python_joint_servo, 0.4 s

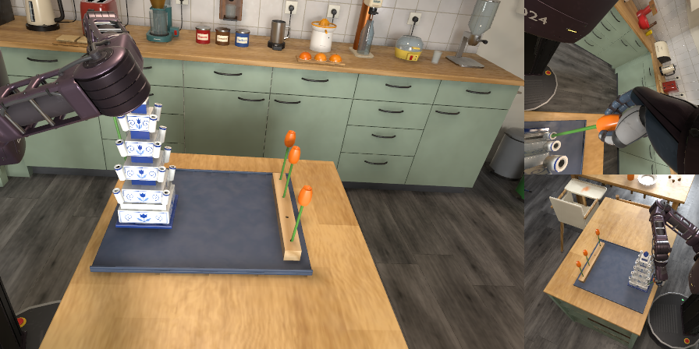R joints 114 32 -86 126 117 -61 -33, 320 35 1144, 32 1 -95, -51 84 -16, 24, tips 12 21 104, 20 57 105, 5 59 105, -9 36 47, -18 35 43. Torso joints 687. Base. Camera 294 -925 1534, 37 76 -54, 92 -38 9
arm.servo_j([1.990, 0.558, -1.494, 2.201, 2.043, -1.057, -0.569])
arm.gripper.move(0.024)
arm.move_thumb(0.012, 0.021, 0.104)
arm.move_index(0.020, 0.057, 0.105)
arm.move_middle(0.005, 0.059, 0.105)
arm.move_ring(-0.009, 0.036, 0.047)
arm.move_little(-0.018, 0.035, 0.043)
torso.move(0.687)
base.move(0.000, 0.000, 0.000)

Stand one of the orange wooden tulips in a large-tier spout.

arm.servo_j([1.986, 0.560, -1.496, 2.205, 2.039, -1.056, -0.569])
arm.gripper.move(0.010)
arm.move_thumb(0.013, 0.036, 0.100)
arm.move_index(0.019, 0.050, 0.104)
arm.move_middle(0.005, 0.051, 0.102)
arm.move_ring(-0.009, 0.035, 0.047)
